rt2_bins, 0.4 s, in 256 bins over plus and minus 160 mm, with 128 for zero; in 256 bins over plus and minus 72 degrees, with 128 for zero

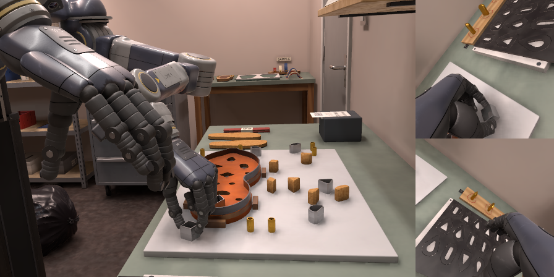R 418 -443 215, 0 0 -100, 100 0 0, 96, tips 15 -12 123, 21 106 124, 4 106 125, -13 107 122, -28 104 102. L 429 -197 37, 0 0 -100, -91 41 0, 12, tips 16 -27 124, 15 -65 125, 7 -43 74, -10 -40 66, -21 -39 59. Base. Camera 593 -780 331, -20 95 -24, 98 20 -6

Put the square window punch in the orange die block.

0 128 128 128 128 128 128 0 128 128 128 128 128 128 128 128 128 128 128 128 128 128 128 128 129 140 128 128 128 255 128 123 127 129 134 126 128 129 127 128 128 126 128 128 126 128 128 128
